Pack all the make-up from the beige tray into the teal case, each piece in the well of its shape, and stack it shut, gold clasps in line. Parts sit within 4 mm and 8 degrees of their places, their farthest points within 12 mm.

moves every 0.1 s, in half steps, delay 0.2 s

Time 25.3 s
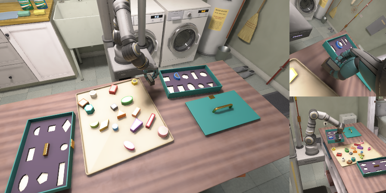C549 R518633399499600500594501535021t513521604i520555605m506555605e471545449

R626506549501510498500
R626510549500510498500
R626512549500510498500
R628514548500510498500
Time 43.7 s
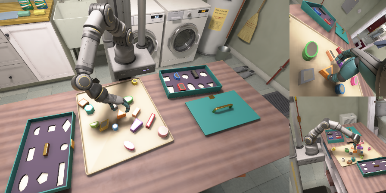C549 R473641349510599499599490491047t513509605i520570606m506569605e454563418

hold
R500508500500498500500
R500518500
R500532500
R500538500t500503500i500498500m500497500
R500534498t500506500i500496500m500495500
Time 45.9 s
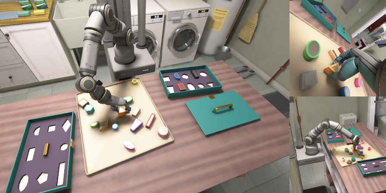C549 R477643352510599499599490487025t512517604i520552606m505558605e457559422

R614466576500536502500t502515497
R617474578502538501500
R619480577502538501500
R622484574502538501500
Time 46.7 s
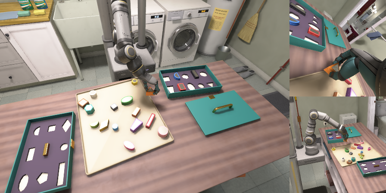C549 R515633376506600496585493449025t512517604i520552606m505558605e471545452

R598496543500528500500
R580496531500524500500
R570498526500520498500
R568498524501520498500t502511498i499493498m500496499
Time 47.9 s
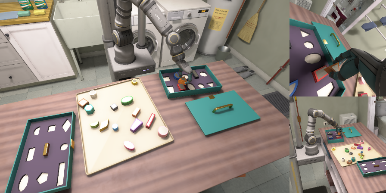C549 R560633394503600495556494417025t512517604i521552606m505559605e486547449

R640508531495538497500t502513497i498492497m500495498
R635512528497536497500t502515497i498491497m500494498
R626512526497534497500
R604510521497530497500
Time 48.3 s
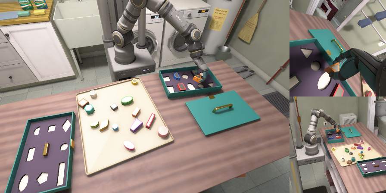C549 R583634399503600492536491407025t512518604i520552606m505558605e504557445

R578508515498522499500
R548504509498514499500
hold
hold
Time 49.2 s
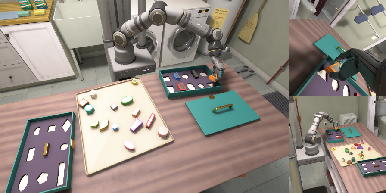C549 R602636403502599490519490402025t512518604i521552606m505559605e519571445

hold
R497498497
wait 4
R500500498504502501500
R500504498507504502500
R500510498507504504500
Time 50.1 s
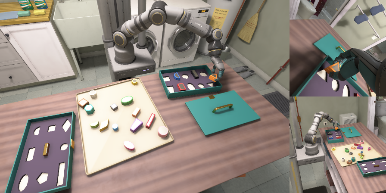C549 R602636402502599490519490402025t512518604i521552606m505559605e519570445

R500518498
R500532498
R500542498
R498542499
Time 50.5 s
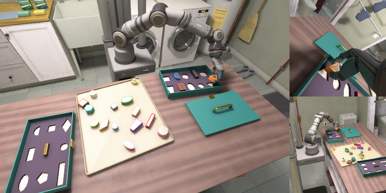C549 R602639402500600493517493402025t512518604i521552606m505559605e520573444

R498536499
R498526499
R498520500
R498514500
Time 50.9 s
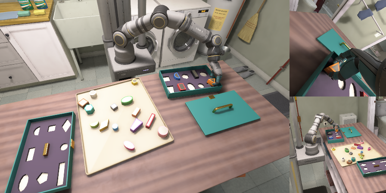C549 R602646402500600493517493402025t512518604i521552606m505559605e521575444

hold
hold
hold
hold
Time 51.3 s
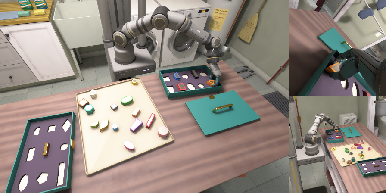C549 R602648402500600493517493402025t512518604i521552606m505559605e522575444

R498498500t501509498i499495498m500497499
R499498502t501504499i499502499m500501500
Rt501498500i500510500m500505500
R499498502t501496500i500511500m500506500
Rt500495500i500511499
Rt500497500i499506499
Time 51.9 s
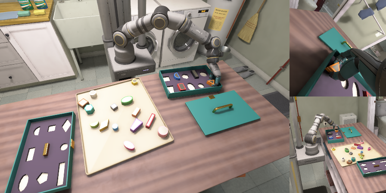C549 R602647403500600493517493402030t513517604i521558606m505562605e522575444

Ri499502500
hold
hold
R498484499i500499500
R497468497
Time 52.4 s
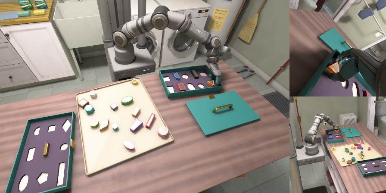C549 R602647403500600493517493402039t513513604i520566605m505565605e522575444

R484452485
R469448469t500497500i500503500m500503500
R443450444502502500500t500492500i500508500m500508500
R423456424502504500500
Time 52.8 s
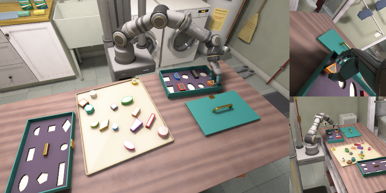C549 R601643402500600493517493402039t513513604i520565605m505565605e519572444

R407464410502508501500
R399472404502508501500
R396478400502508501500
R396484398502508500500
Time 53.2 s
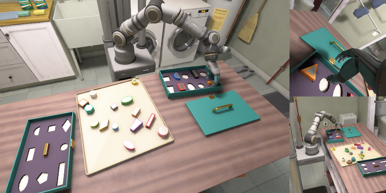C549 R587635388500600494514494401054t513506604i520573605m505573605e510564440

R396490398504506499500
R396494398504506499500
R396496398504508499500
R396498398502508500500
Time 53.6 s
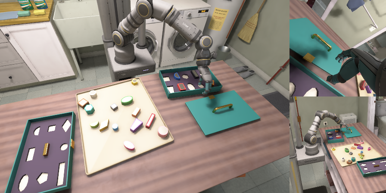C549 R572633374500600496511496401055t513506604i520573605m505573605e501559436

R396502400502508500500
R396506398502506500500e460502463
R396510398502508500500e463508458
R396514398502508500500
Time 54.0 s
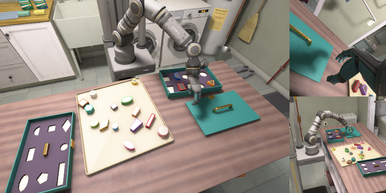C549 R555633357500600497506497400055t513506604i520573605m505573605e495558432

R396518400502508500500
R399522402502506500500
R404526407502506500500
R413528417502506500500
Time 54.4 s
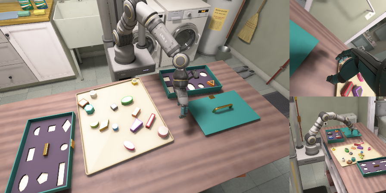C549 R538636341500600499502499400055t513506604i520573605m505573605e489560424

R432524435
R451520453500504500500
R473512474
hold
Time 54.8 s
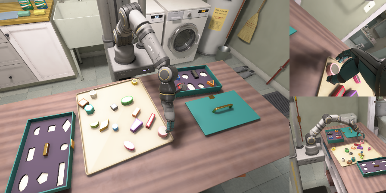C549 R524640327500600500499500400055t513506604i520573605m505573605e485565417

R495500497
hold
hold
hold
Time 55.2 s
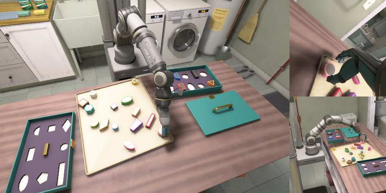C549 R522641326500600500498500400055t513506604i520573605m505573605e485566416

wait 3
R500514502
R500526502t500504500i500497500m500497500
R500536502t500506500i500494500m500495500
R500532500t500506500
R498524500t500505500i500495500m500495500
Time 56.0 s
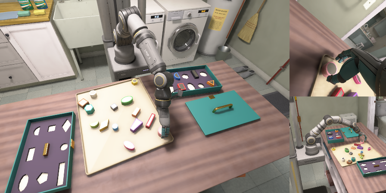C549 R522645326500600500498500400049t513508604i520570605m505571605e486567416

Rt500504500i500495500m500495500
Rt500504500i500495500m500495500
Rt500500501i500499500m500501500
Rt500506500i500498500m500499500
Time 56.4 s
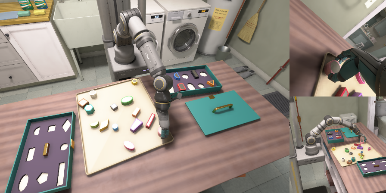C549 R522647326500600500498500400041t513512604i520565605m505565605e486568415

Rt501512498i499496499m500496499
Rt501514497i499494499m500494498
Rt501513498m500494499
R502494501t501514498i499492499m500493499
R506482509
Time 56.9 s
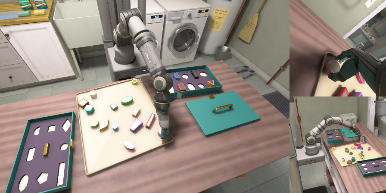C549 R522648326500600500498500400039t513514604i520565605m505566605e486568415

R519470526
R535460549500502500500
R552458574500504500500
R567460593
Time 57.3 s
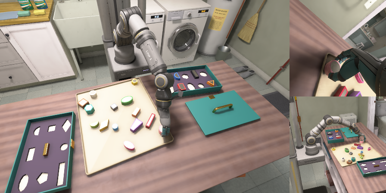C549 R524644329500600500498500400039t513514604i520565605m505565605e487565418

R573466603500506500500
R579470608502506500500
R579476610502506500500e519474551
R580478612502506500500e518480545
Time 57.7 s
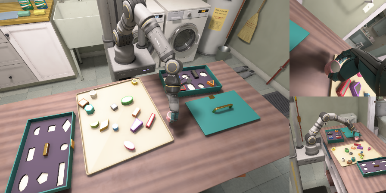C549 R536638345500600500495500400039t513514604i520565605m505565605e491558428

R580482612500506500500
R582484611500506500500
R582486611500506500500
R579488610500506500500
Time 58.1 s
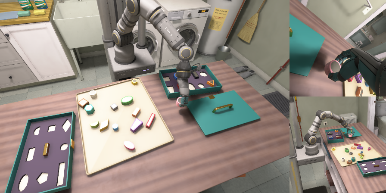C549 R550635364500600500492500400039t513514604i520565605m505565605e494555436

R579490610500506500500
R581492609500506500500
R582494611502506500500
R582494611502506500500
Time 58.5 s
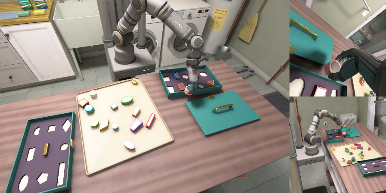C549 R565633384500600499488499401039t513514604i520565605m505565605e499555441

R580496612502506500500
R580500612500506500500
R580502612500506500500
R579504610500506500500
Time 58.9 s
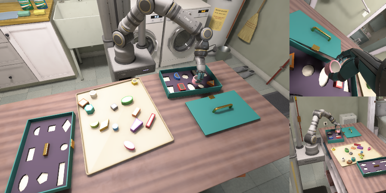C549 R577633400500600500485500401039t513514604i520565605m505565605e507559445

R576506607
R571508600500504500500
R560510584500504500500
R545508563
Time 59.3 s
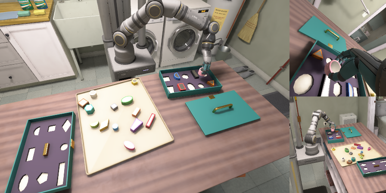C549 R590634418500600500482500402039t513514604i520565605m505565605e517566450

R528506538
R513502519
hold
hold
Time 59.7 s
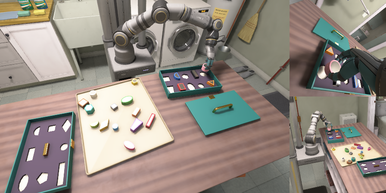C549 R597635427500600500480500402039t513514604i520565605m505565605e522572454

hold
hold
hold
R497498497
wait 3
R499508496
R499518496
R499536496
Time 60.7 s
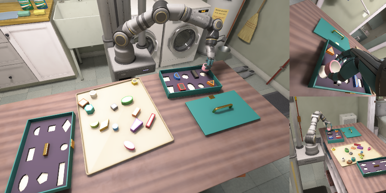C549 R597635427500600500480500402039t513514604i520565605m505565605e522572454

R499546496
R500546498500498500500
R500538498
R500528500
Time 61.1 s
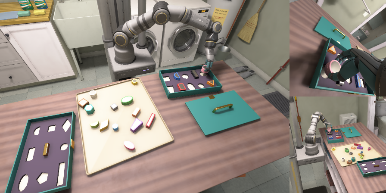C549 R597642426500600500480500402039t513514604i520565605m505565605e524574454

R498522499
R498514499
hold
hold
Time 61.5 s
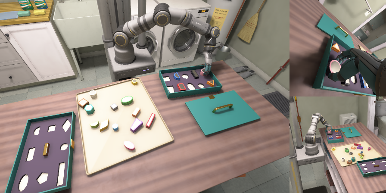C549 R597646427500600499481499402039t513514604i520565605m505565605e524576453

hold
Rt500510499i500494500m500495499
Rt500504500i500498500m500498500
Rt500499500i500501500m500501500
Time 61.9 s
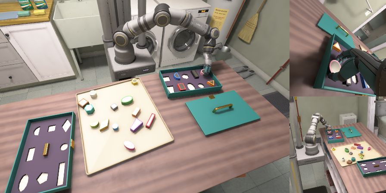C549 R597647426500600500481499402039t513513604i520565605m505565605e524576453

Rt500499500i500502500
Rt500499500i500502500m500502500
Rt500498500i500503500m500503500
Rt500496500i500504500m500504500
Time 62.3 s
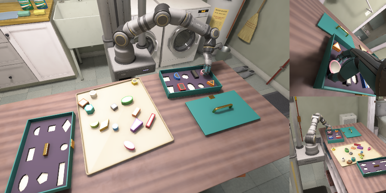C549 R597647426500600500481500402043t512511605i520567605m505567605e524576453

Ri500502500m500503500
R498494499i500501500
R498482499t500499500
R492470492
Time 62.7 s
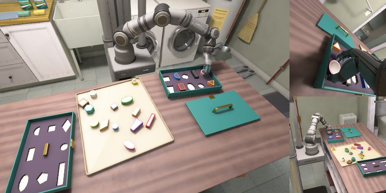C549 R597646426500600500481500402049t512508605i520570605m505570605e524576453

R475462475
R452460456500498500500e457448476
R428462434500496500500
R409466418500494500500
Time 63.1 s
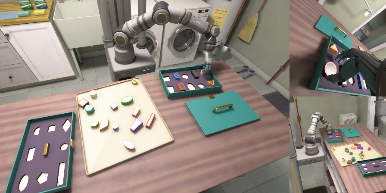C549 R593641422500600500482500402050t512508605i520570605m505571605e521571452

R396472409500492500500
R392478406500492500500
R388482409500492500500
R388484409500492502500
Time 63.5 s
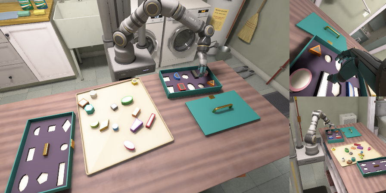C549 R579636410500600499486499401050t512508605i520570605m505571605e508559448

R387486411500492502500
R385488411500492502500
R381492414500492500500
R381492419500492500500
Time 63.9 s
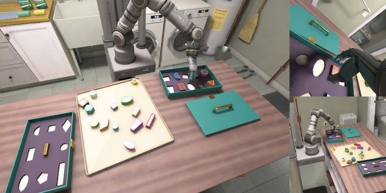C549 R560634395500600499490499400050t512508605i520570605m505571605e495551447

R377494422500492500500
R376494426500492500500
R373496429500492500500
R372498433500492500500
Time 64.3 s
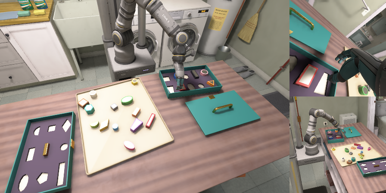C549 R538633381500600500496500400050t512508605i520570605m505571605e484547449

R369500438500492500500
R368500443500490500500
R365502447500490500500
R364502452500492500500
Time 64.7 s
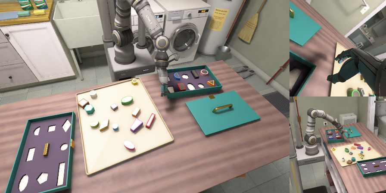C549 R519633372500600500500500400050t512508605i520570605m505571605e477545452

R363504456500492502500
R362504461500492502500
R359506463500492502500
R358506468500492500500
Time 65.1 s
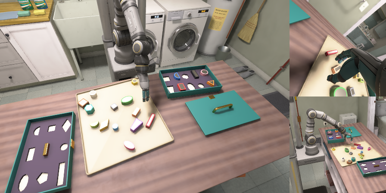C549 R497634365500600500505500400050t512508605i520570605m505571605e472544453

R357510472498490500500
R357510474498490500500
R358514476499490502500
R359514480500490502500
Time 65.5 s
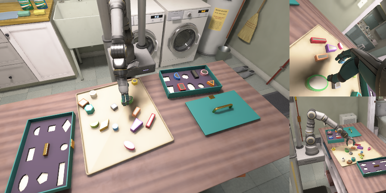C549 R470636360501600500510500401050t512508605i520570605m505571605e469545451

R360518484500490500500
R362520485500490500500
R371522487500492500500
R386520490499492502500
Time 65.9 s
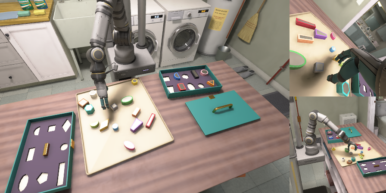C549 R450638357501600500515500401050t512508605i520570605m505571605e464547444

R414516493
R441512494498496500500
R468506496500498500500
hold
